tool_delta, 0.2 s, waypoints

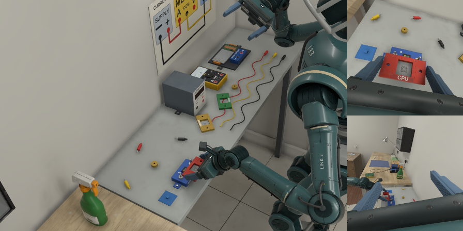R 156 757 1260, -75 7 -65, -62 -40 67, 110. L -19 1140 973, -63 66 42, 54 -1 84, 95. Base. Camera 1214, -6 67 74, 100 9 0

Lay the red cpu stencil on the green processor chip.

R500501500 L519504525501501500491
